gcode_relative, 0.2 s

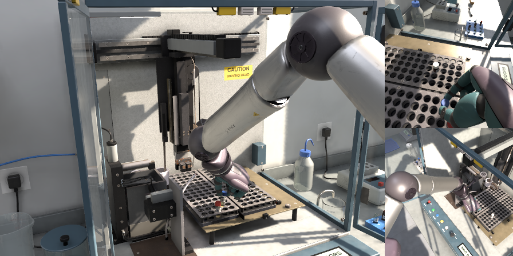R 505 478 66, 31 39 -87, 60 -79 -14, 3, tips 16 34 124, 16 59 126, 7 45 63, -11 43 56, -22 42 51. Camera -308 236 496, 89 36 -28, 37 -93 -3

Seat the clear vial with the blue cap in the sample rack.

G91 G1 X-1.9 Y1.6 Z-2.8 A-2.7 B-2.8 C0.1 S0.0
